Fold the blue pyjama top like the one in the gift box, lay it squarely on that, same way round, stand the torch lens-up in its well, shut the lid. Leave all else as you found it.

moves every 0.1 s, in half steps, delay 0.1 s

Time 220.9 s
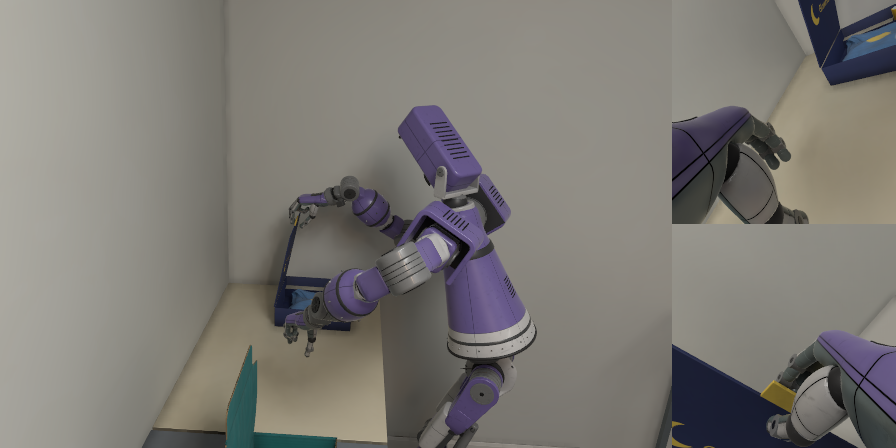C519 R481663738459591508411458517018t515531625i524563626m506563625r490540566e582675743 L487706604491599511561515422054t515488624i523419625m506419625r490459566e543617534

R534512497501500506500
R534512499501500504500
R532512497501500504500
R530512497501500506500
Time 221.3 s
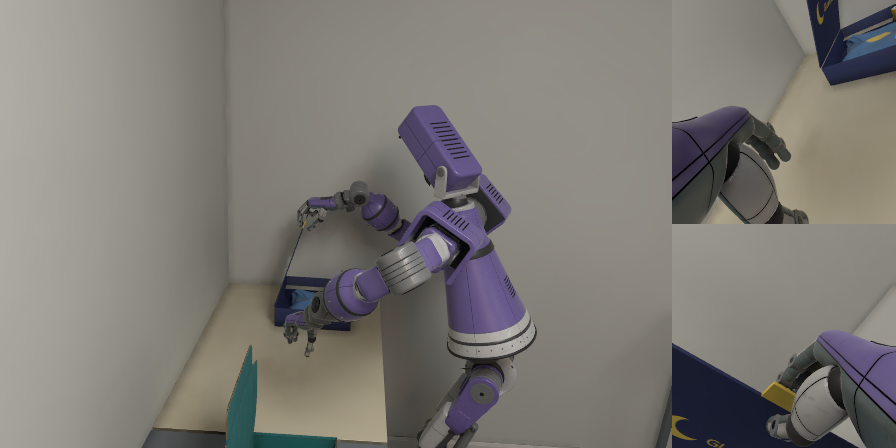C519 R488665738455589509413454516018t515531625i524563626m506563625r490540566e590679745 L487706604491599511561515422054t515488624i523419625m506419625r490459566e543617534

R528514498501500506500
R528512500501500504500
R526512498501498504500
R524512496501498504500
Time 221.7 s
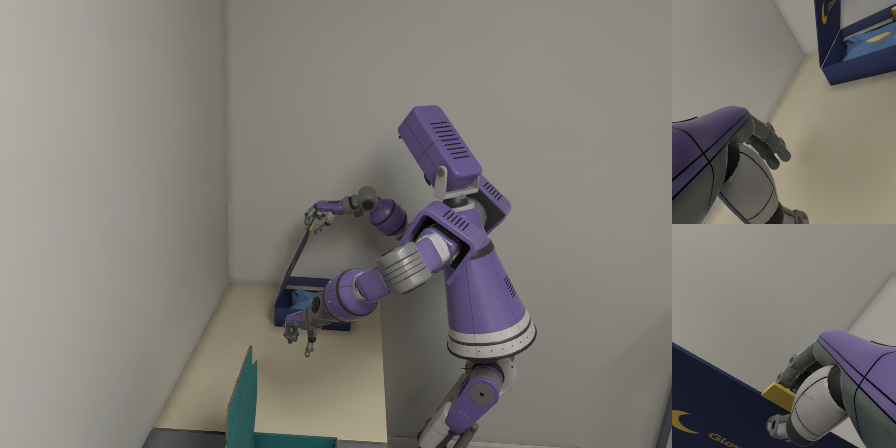C519 R494667737452587509414451516018t515531625i524563626m506563625r490540566e598682745 L487706604491599511561515422054t515488624i523419625m506419625r490459566e543617534

R522512497501500504500
R520512499501500504500
R520512499501500504500
R518512499501500504500
